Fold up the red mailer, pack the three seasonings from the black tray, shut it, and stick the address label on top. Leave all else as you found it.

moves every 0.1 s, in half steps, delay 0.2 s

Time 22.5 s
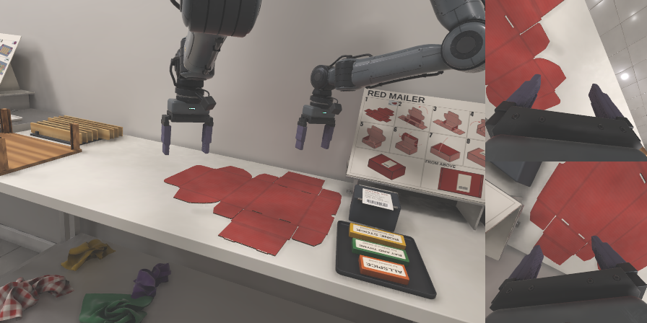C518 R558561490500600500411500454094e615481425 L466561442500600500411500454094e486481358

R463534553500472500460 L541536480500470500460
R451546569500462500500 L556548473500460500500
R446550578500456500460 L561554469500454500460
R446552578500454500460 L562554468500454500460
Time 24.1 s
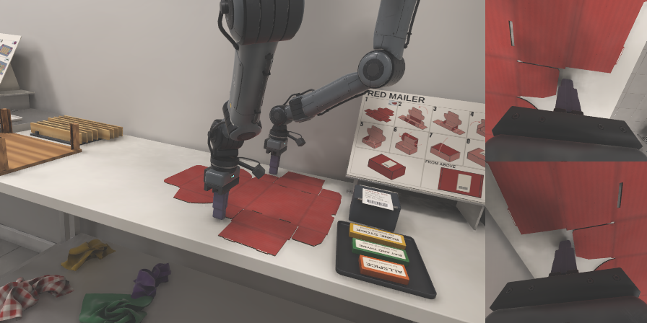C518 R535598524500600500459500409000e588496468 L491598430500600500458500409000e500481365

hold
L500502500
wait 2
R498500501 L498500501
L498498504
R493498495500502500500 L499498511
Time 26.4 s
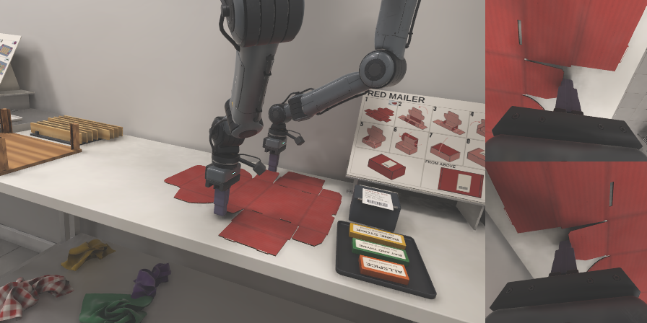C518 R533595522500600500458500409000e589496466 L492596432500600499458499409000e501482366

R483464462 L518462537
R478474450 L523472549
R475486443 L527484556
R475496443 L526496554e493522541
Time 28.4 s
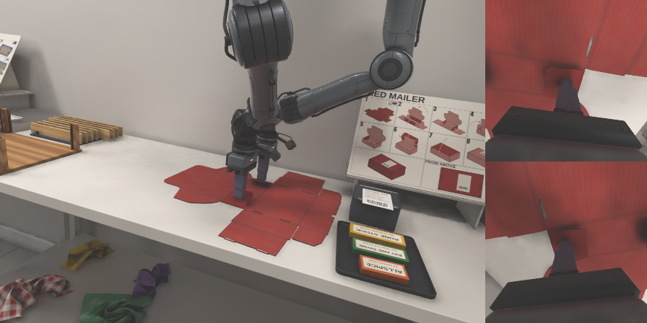C518 R522593498500600500458500409000e592496458 L503593456500600500458500409000e501489384

R518456540500500500528 L482454460500500500528
R516456531 L485454468
R509456516 L493456482
R497468497 L500468503
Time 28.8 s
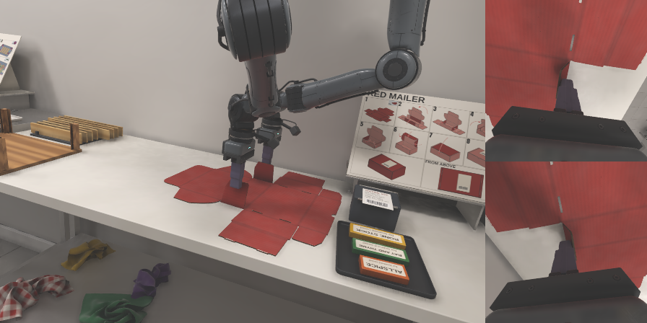C518 R525583505500600500458500409000e595495457 L500583449500600500458500409000e499486373

R491482484 L509482516
R494492487 L506494513
hold
hold
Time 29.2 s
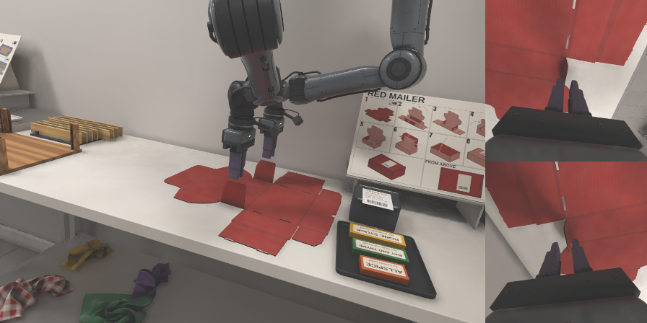C518 R526576505500600500458500409028e597495455 L500576449500600500458500409022e495486371

hold
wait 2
R500518500500498500500 L501516502
R500536503 L503534503
R501542502 L501542502
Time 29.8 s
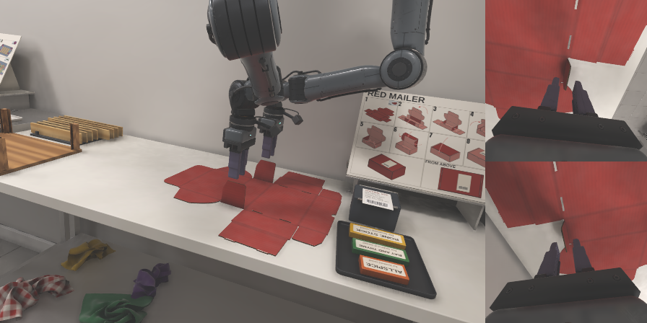C518 R525576504500600500458500409028e597495455 L500576449500600500458500409028e495486372

R500540500500500500495 L500542500501500502495
R499530498 L502528499
R500514500500500500472 L500514500502500499472
R500504500
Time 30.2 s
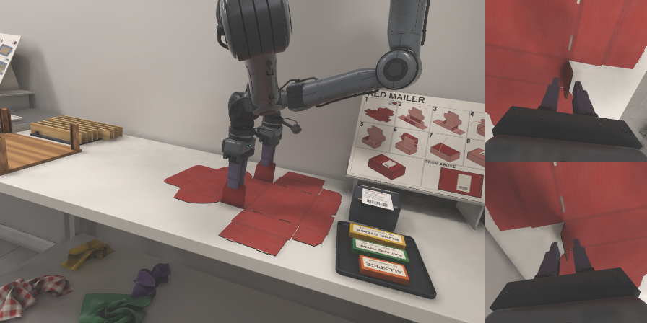C518 R525584505500600500459500409028e595495458 L500584450500600500458500409028e499486374

R500502500
hold
L501500502
hold
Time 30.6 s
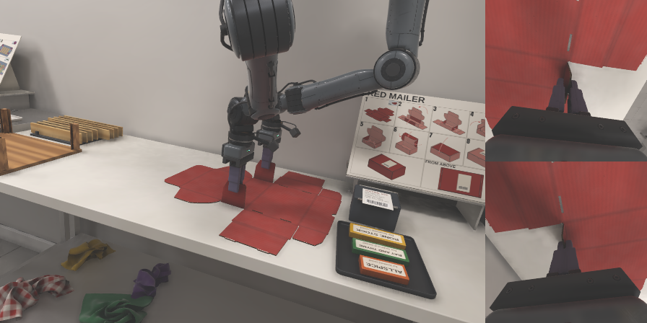C518 R525586505500600500459500409002e594495458 L500586450500600500458500409005e500486375

R500500500500502500500 L499500498
R497498500500506500500 L489498502498506501500
R492496499500514500500 L472496508498512501500
R482494500502526499500 L450494519500520500500
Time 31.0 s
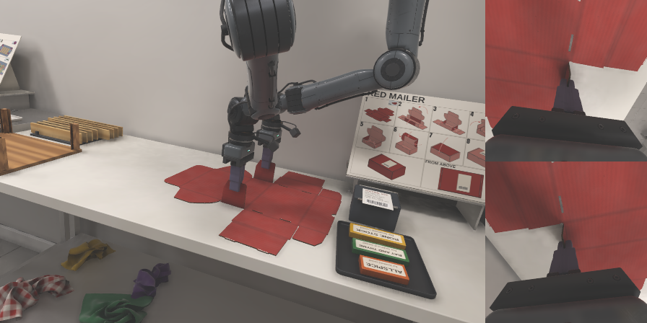C518 R525586505500600499458499409002e594495458 L500586450500600501458501409002e500486375

R473492497502538499500 L431494527500528500500
R472494492500546500500 L422494535500532500500
R475496487498550501500 L422496538500536500500
R480498480498550501500 L426498543500540500500
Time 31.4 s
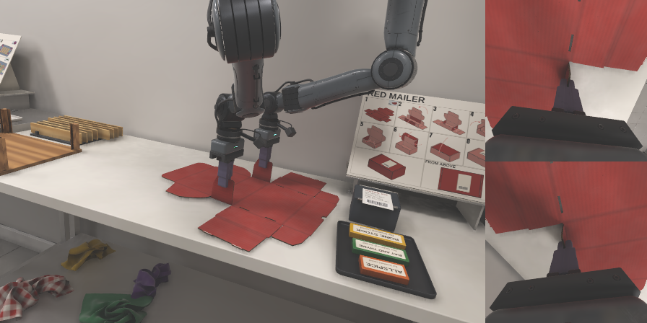C518 R522585504500600500444500417002e591496457 L490585454500600500445500416002e494488376

R482498473500550500500 L426500545502542499500
R485498468500552500500 L431500549502544499500
R490498464500552503500 L439498552502544499500
R495498460500550503500 L451500553502546499500
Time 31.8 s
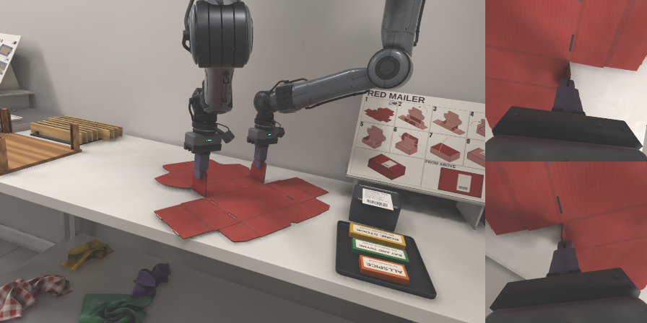C518 R519585500501600500420501440003e588496454 L472585463499600499422499437002e485492382

R498500457498550501500 L461500552502546499500
R501500452500550500500 L472500550502544499500
R507500449500548500500 L485498547502544499500
R511500446500546500500 L499500545500546500500
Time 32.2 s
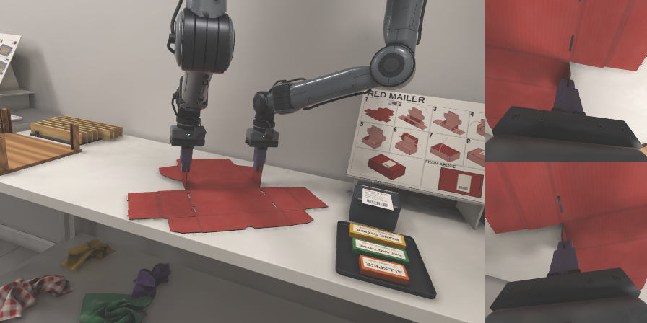C518 R518585491500600500404500472002e587495447 L460585474499600500404499471002e477495392

R516500444500546500500 L511500543500546500500
R517500446500544500500 L523500539500544500500
R518504447499540498500 L530502532500540500500
R515504459499530498500 L527504522500530500500
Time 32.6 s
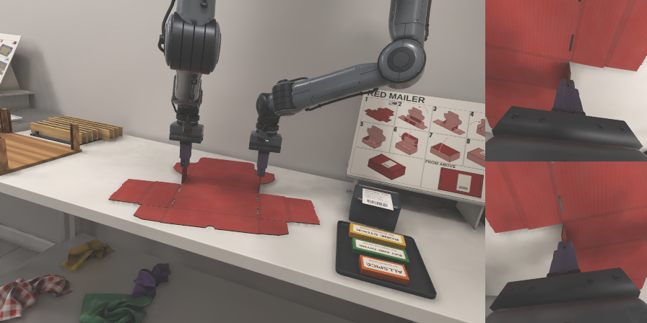C518 R520585480500600500400500508002e587492438 L460585484500600500400500507002e472496401

R509502474500518500522 L517504514500520500522
R505502488500508500500 L509500508
L503500503501502502500
hold
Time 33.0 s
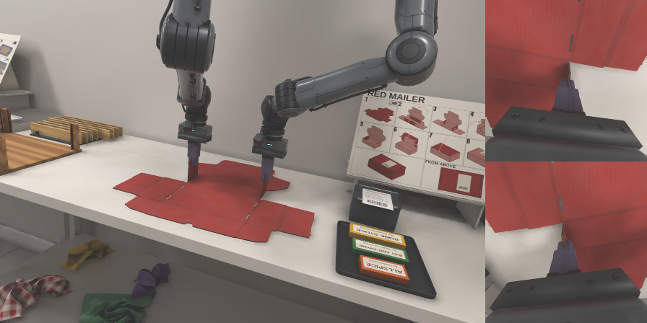C518 R522585471499600500405499531002e587489429 L465585490500600500405500531002e469496406

hold
hold
R500498500 L500496500
R500484500 L500478500
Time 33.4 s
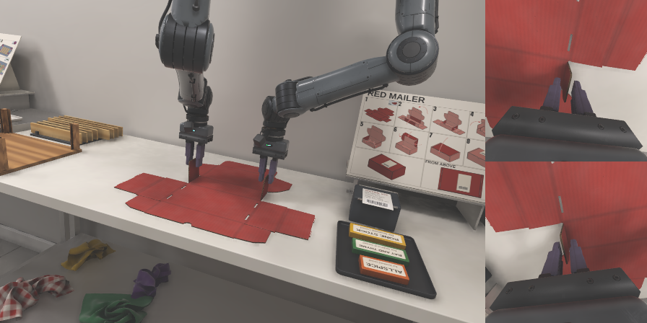C518 R523586470500600500405500532024e587489429 L466585490500600500405500532024e469496406

R501468502500500500476 L502458496500500500476
R507446502500496500500 L506440474499492498500
R518432500500490500500 L510434444499482498500
R549450495499478498500 L515458410500470500500
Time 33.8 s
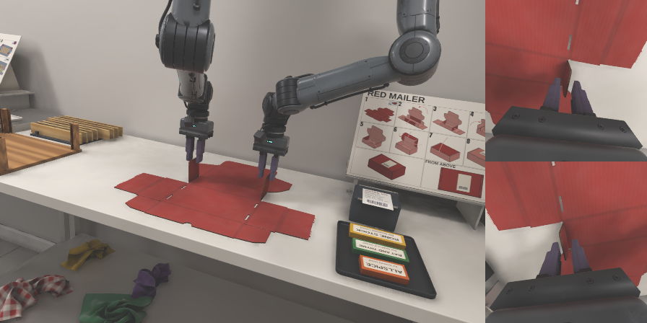C518 R523582470500600500405500532024e589489429 L466580490500600501405499532024e469496404

R574478494499464498500 L519486387500462500500
R587494494500458500500 L522500375500460500500
R588500495500456500500 L522502375498458501500
R587500497500456500500 L521502377498458501500
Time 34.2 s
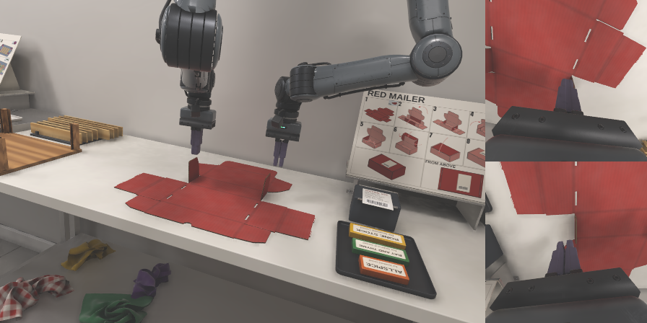C518 R533571470500600500401500516000e604488433 L469571472500600501401500512000e474493384

R588500498500456500500 L521502380500460500500
R590500497500456500500 L522502378500460500500
R587500497500458500500 L522500381500460500500
R574500497500464500500 L516500399500466500500
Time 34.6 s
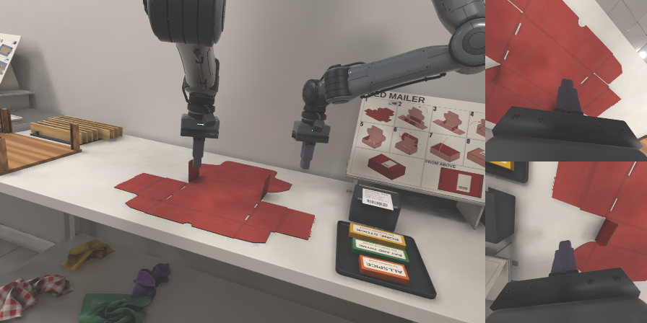C518 R552571469500600499402500482000e619479425 L473571444500600500402500480000e476483360

R557500499500472500500 L512500421500474500500
R530500501501484502500 L506500458500486500500
L502500487
R498500501500500500500
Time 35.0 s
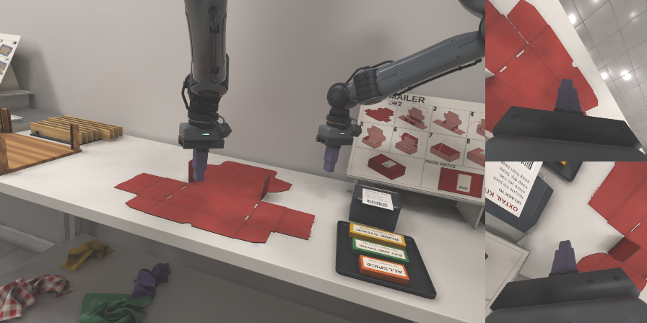C518 R569571468500600499410500455000e628469419 L477571422500600500410500456000e483470344

hold
hold
B500500498
B500500493
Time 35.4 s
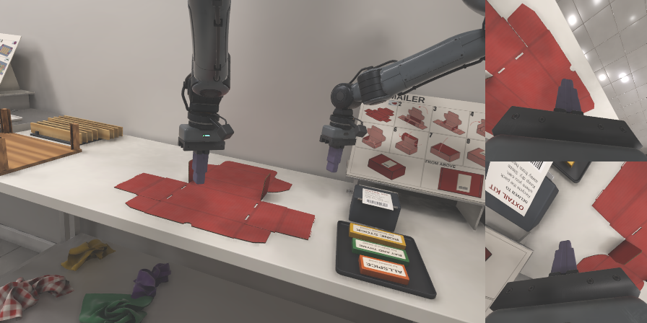C518 R570571468500600500412500453000e628469418 L478571420500600500411500454000e483469343

B499501488
B499501484
B499501479
B498501474
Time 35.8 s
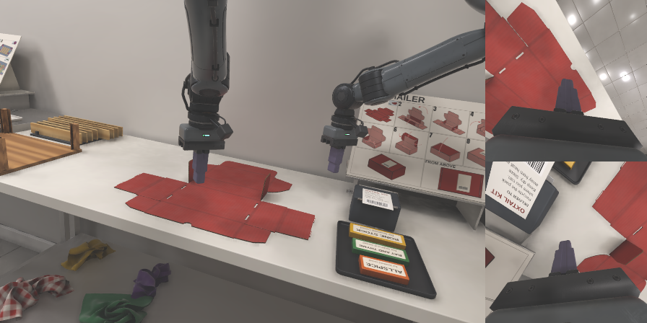C518 R571571467500600500410500456000e628469416 L477571422500600500410500456000e481469344

B497502470
B497502465
B498502461
B498502457
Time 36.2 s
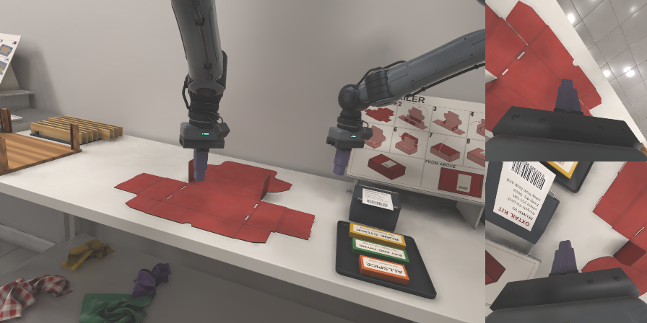C518 R574571463500600500407500463000e627469408 L477571425500600500407500464000e475469347

B497502452
B496502448
B496503445
B496503442
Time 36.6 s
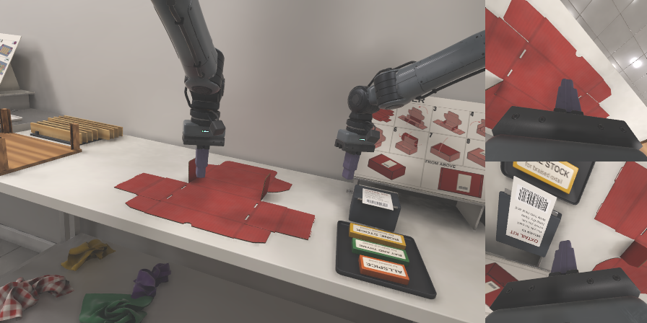C518 R578571455500600500403500477000e623469394 L477571432500600500403500478000e465469355

B496503438
L500500500 B496504435
B495504432
B495504429
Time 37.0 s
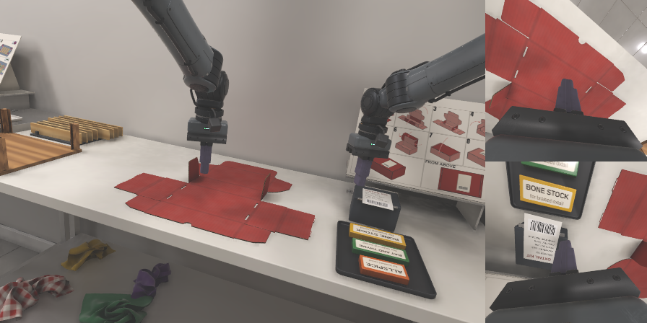C518 R583571444500600500400500495000e616469376 L479571440500600500400500496000e453469366

B495504426
B495504424
B495504422
B495504420
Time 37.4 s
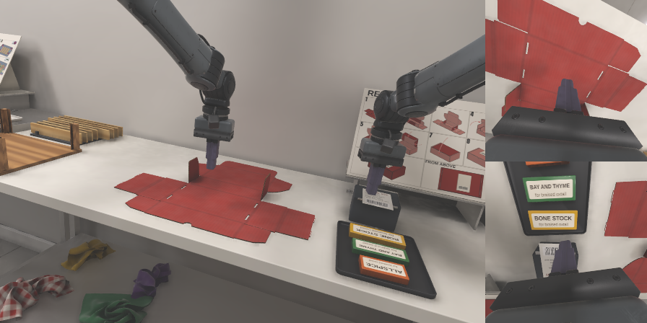C518 R585571430499600500402500518000e603469357 L483571449500600500402500518000e441469382

B495504419
B495504418
B494504416
B494504415
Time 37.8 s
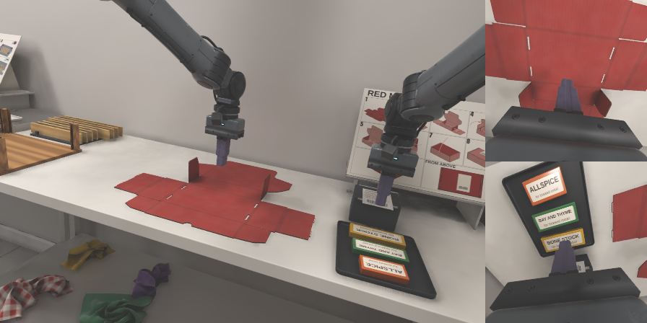C518 R584571414499600500409499541000e583469339 L490571457500600500409500542000e433469403

B494505415
B495505416
B495505415
B494504415
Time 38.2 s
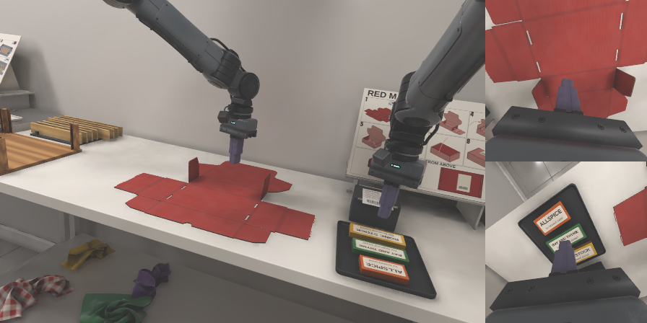C518 R579571398499600500423499564000e559469326 L499571465500600500423500564000e430469427

B494504416
B495504417
B495505419
B495504444
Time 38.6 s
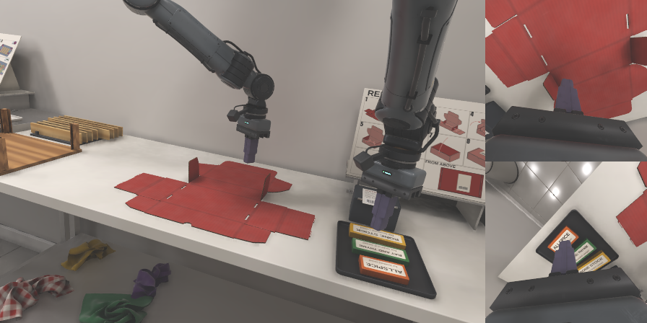C518 R569571384499600500442500581000e531469320 L510571469500600500443500582000e433469450

B494504480
B494504501
B495504501
B495503501
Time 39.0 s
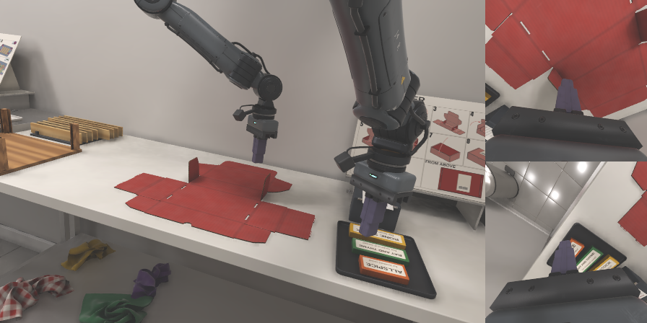C518 R562571378500600500453500588000e513469320 L514571470500600500454500589000e437469465

B495503500
B495503500
B496503500
B496503500
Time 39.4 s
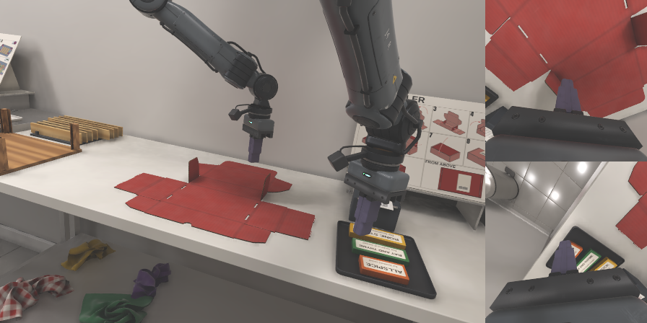C518 R559571379500600500453500588000e510469320 L511571471500600500454500589000e435469465

B496503500
B496503500
B497502500
B497502500
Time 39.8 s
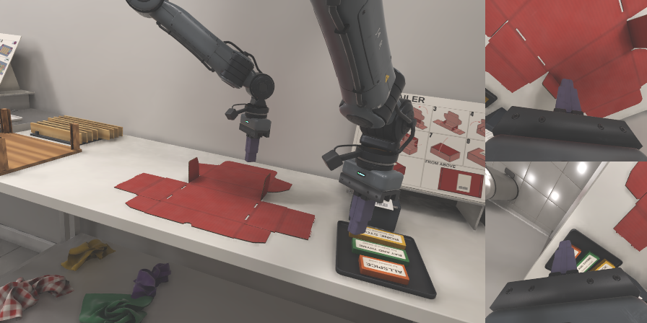C518 R557571379500600500453500588000e508469320 L509571471500600500454500589000e432469465

B497502500
B497502500
hold
B498501500
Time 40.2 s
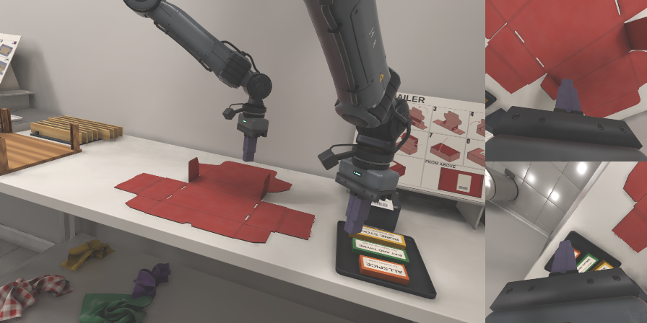C518 R556571379500600500453500588000e506469321 L507571471500600500454500589000e431469465

hold
B499501500
B499501500
hold
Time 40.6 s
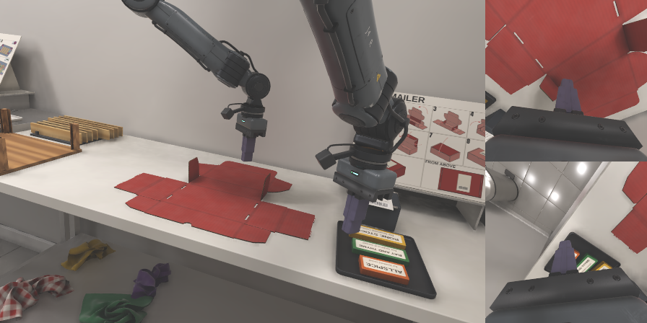C518 R555571379500600500453500588000e505469321 L506571471500600500454500589000e430469465

hold
hold
hold
hold
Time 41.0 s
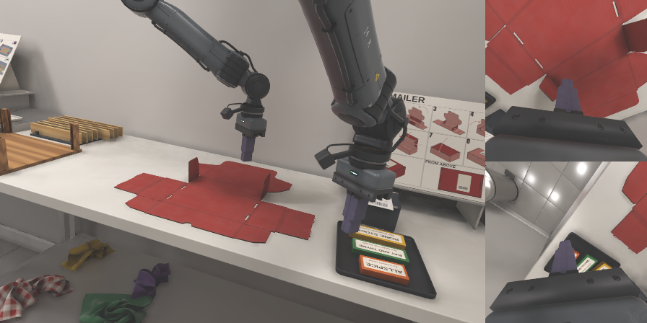C518 R555571379500600500453500588000e505469321 L506571471500600500454500589000e429469465

B500499500
B500498500
B500497500
B501497500
hold
B501497500
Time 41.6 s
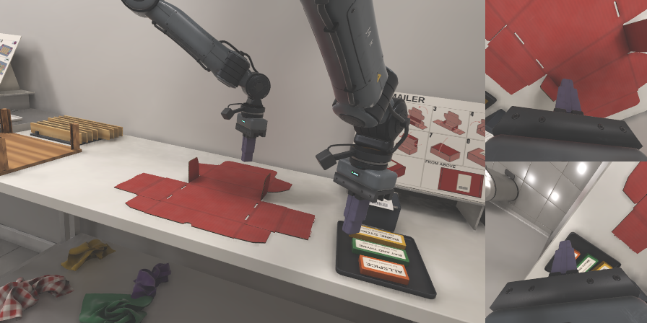C518 R555571379500600500453500588000e505469320 L507571471500600500454500589000e430469465

B500496500
B501496500
B501496500
B501496500
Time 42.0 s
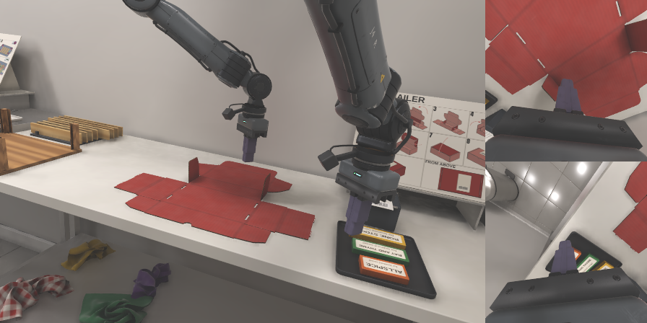C518 R556571378500600500453500588000e506469319 L508571470500600500454500589000e431469464

B501495500
B501495500
B501495500
B501495500
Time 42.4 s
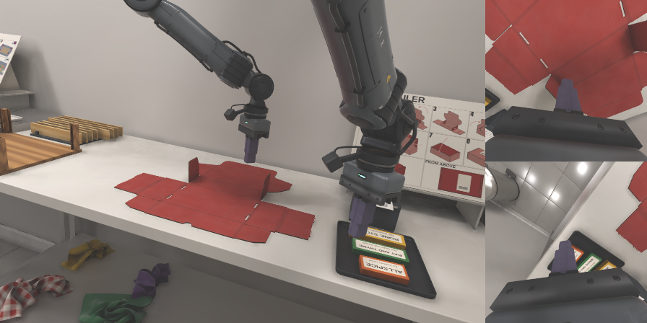C518 R557571376500600500453500588000e507469318 L509571468500600500454500589000e432469462

B501494500
B501494500
B501494500
B502493500
